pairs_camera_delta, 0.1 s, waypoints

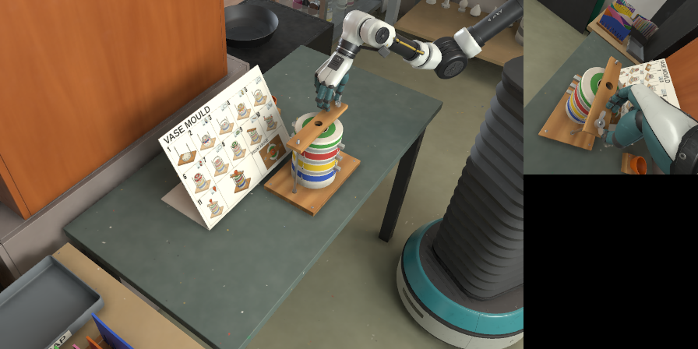R 203 -210 1473, -1 69 72, -70 52 -50, 40, tips 11 20 124, 24 75 125, 6 75 125, -10 40 67, -21 39 60. Base. Camera 1148, 0 -69 -72

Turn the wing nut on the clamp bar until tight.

position x=+13 y=+2 z=-3 rotation rx=+0.0 ry=+0.0 rz=-0.1 grip=+8 thumb thumb_x=-1 thumb_y=-9 thumb_z=+0 index index_x=+0 index_y=+0 index_z=+1 middle middle_x=+0 middle_y=+0 middle_z=+0 ring ring_x=+0 ring_y=+0 ring_z=+0 little little_x=+0 little_y=+0 little_z=+0 | base forward=+0 left=+0 turn_left=+0.0
